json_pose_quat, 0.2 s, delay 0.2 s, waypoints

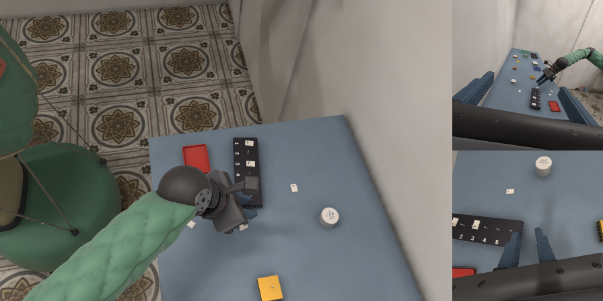R 673 -447 62, 60 11 -79, 18 -98 0, 26. L 829 -5 312, -6 -100 -7, -100 7 -3, 110. Camera 544 -732 778, 13 51 -85, 98 -17 5
{"right": {"position": [0.673, -0.447, 0.062], "rotation": [0.029, -0.942, -0.086, -0.323], "gripper": 0.026}, "left": {"position": [0.829, -0.005, 0.312], "rotation": [0.491, 0.494, -0.541, 0.472], "gripper": 0.110}}

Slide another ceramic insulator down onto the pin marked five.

{"right": {"position": [0.668, -0.465, 0.033], "rotation": [0.051, -0.933, -0.154, -0.320]}, "left": {"position": [0.829, -0.004, 0.312], "rotation": [0.491, 0.493, -0.541, 0.473]}}
